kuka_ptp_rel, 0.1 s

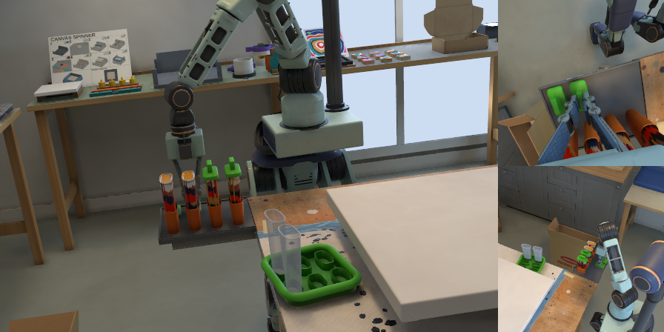R joints 31 33 -33 115 27 40 -77, 262 -374 37, 0 0 -100, 6 100 0, 11. Torso joints 247. Base. Camera 1758 -414 632, -94 13 -33, 17 98 -10

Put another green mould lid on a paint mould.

PTP_REL {A1 -1.07, A2 -1.90, A3 -1.27, A4 -0.44, A5 -1.75, A6 2.16, A7 1.40}
GRIP(8.3)
